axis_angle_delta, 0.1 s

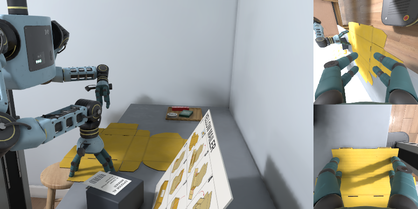R 306 -129 15, 0 0 -100, -100 6 0, 112, tips 18 -67 131, 19 65 132, -19 65 132, -19 -67 131. L 236 344 118, 18 -81 -55, 2 57 -82, 33, tips 19 25 131, 19 -25 131, -19 -25 131, -19 25 131. Base. Camera 563 -949 501, -4 96 -28, 100 5 0

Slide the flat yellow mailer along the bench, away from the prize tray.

right position: -2.3 -0.1 -0.6; rotation: -0.38 -0.84 0.39 0.5; thumb: 0.0 0.4 0.1; index: 0.0 0.1 0.0; middle: 0.0 0.0 0.0; ring: 0.0 0.4 0.2
left position: -3.7 0.1 -4.6; rotation: -0.98 -0.16 0.12 8.4; gripper: 3.4; thumb: 0.0 0.1 -0.1; index: 0.0 0.0 0.0; middle: 0.0 0.0 0.0; ring: 0.0 0.0 0.0
base: 0.0 0.0 0.0
